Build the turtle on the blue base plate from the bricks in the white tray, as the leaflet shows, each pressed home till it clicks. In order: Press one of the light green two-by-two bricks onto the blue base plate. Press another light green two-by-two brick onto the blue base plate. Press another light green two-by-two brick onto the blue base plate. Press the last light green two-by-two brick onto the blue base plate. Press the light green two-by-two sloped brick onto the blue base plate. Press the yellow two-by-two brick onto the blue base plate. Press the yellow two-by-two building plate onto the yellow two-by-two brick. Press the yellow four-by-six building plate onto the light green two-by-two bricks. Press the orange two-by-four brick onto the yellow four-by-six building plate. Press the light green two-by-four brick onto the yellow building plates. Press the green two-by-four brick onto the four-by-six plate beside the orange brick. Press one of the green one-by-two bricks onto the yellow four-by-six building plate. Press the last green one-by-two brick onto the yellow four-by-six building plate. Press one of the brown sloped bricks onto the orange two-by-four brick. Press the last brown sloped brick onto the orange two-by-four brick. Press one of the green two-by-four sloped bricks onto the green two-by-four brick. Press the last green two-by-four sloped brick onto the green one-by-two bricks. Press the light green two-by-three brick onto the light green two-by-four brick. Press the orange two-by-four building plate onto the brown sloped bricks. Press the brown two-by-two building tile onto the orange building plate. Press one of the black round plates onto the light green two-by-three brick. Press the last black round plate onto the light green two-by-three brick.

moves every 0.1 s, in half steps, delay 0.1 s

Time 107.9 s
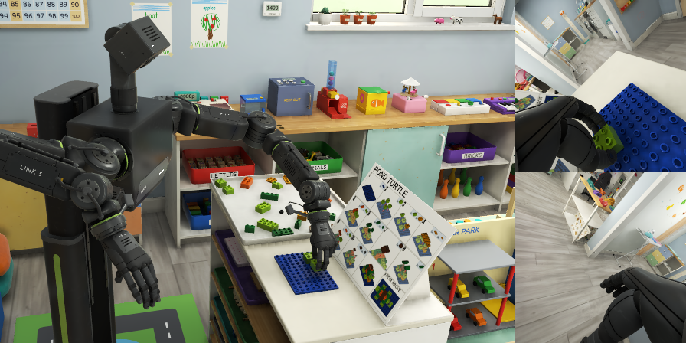C523 R448654473499600500580501440081t513490603i518589604m503590605r489590602l476588586e357592498 L552713593500600500473500596026t513481605i520442605m505442605r491464547l482465543e506643671

Lt503473491i498513497m500513495
Lt503474491i499512497
Lt502476493m500512496
Lt502479494i499510498m499510497
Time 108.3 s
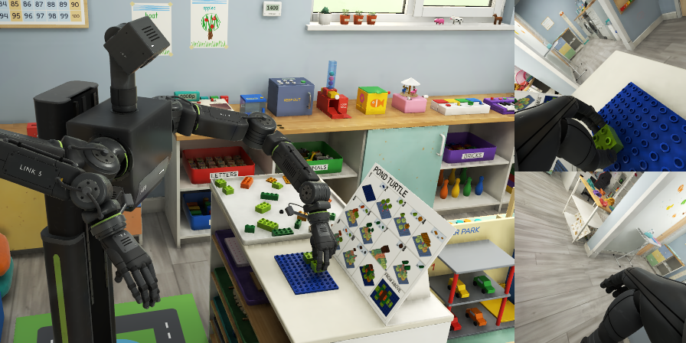C523 R448654473499600500580501440081t513490603i518589604m503590605r489590602l476588586e357592498 L552713593501600500473500596026t513480605i519442605m506442605r491464547l482465543e506643671

L499502503t501481495i499509498m499509497
Lt501483495i500508498m500508497
Lt501485497i500507499m500507498
Lt501486497
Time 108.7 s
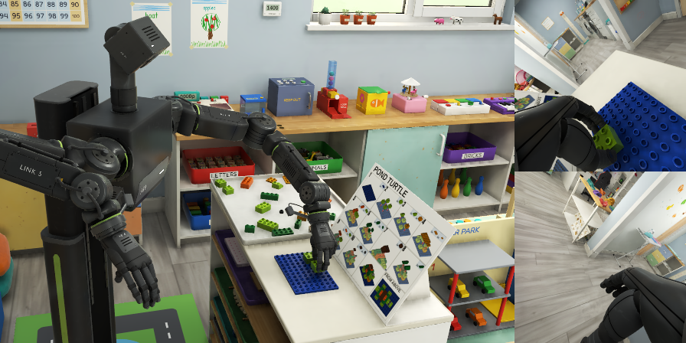C523 R448654473499600500580501440081t513490603i518589604m503590605r489590602l476588586e357592498 L552713593501600500473500596026t513481605i519441606m505442605r491464547l482465543e506643671

Li499507498m500508497
hold
Lt501487497i499506498m500506498
Lt501485497m499507498
